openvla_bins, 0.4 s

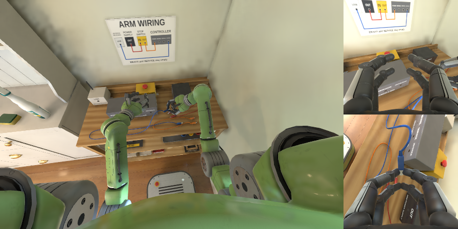R -3 -38 730, -57 24 78, -43 -90 -4, 2, tips 18 -7 146, 18 11 146, -18 5 145, -18 -5 145. L -167 -94 631, 20 -61 77, 98 18 -11, 28, tips 18 23 147, 18 -22 147, -18 -22 147, -18 22 147. Base. Camera 739, 0 -53 -85

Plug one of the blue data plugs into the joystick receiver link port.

78 89 134 194 54 131 0 128 128 128 128 128 128 128 128 128 128 128 128 128 128 128 128 128 128 58 128 128 128 128 128 128 128 128 128 128 128 128 128 128 128
